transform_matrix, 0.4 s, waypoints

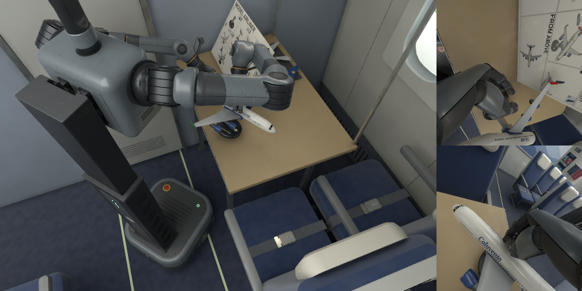R 363 -282 1017, 0 1 -100, -96 -27 0, 0, tips 18 53 116, 24 57 124, 6 41 113, -14 42 57. L 480 -124 983, -3 -99 -16, -10 -15 98, 16, tips 17 -30 124, 25 -63 125, 6 -63 124, -13 -40 67. Base. Camera -320 -660 1939, 44 33 -84, 52 -85 -6
right matrix: 0.272 -0.962 0.001 0.363 -0.962 -0.272 0.011 -0.282 -0.011 -0.004 -1.000 1.017; gripper: 0.000; thumb: 0.018 0.053 0.116; index: 0.024 0.057 0.124; middle: 0.006 0.041 0.113; ring: -0.014 0.042 0.057
left matrix: 0.995 -0.097 -0.035 0.480 -0.049 -0.152 -0.987 -0.124 0.090 0.984 -0.156 0.983; gripper: 0.016; thumb: 0.017 -0.030 0.124; index: 0.025 -0.063 0.125; middle: 0.006 -0.063 0.124; ring: -0.013 -0.040 0.067
base: 0.000 0.000 0.000

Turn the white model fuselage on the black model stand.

right matrix: 0.271 -0.963 -0.002 0.366 -0.962 -0.271 0.010 -0.284 -0.010 -0.001 -1.000 1.015; thumb: 0.017 0.042 0.119; index: 0.024 0.053 0.124; middle: 0.006 0.052 0.123; ring: -0.014 0.044 0.054
left matrix: 0.995 -0.094 -0.035 0.483 -0.049 -0.153 -0.987 -0.125 0.087 0.984 -0.157 0.982; gripper: 0.017; middle: 0.006 -0.064 0.125
base: 0.000 0.000 0.001
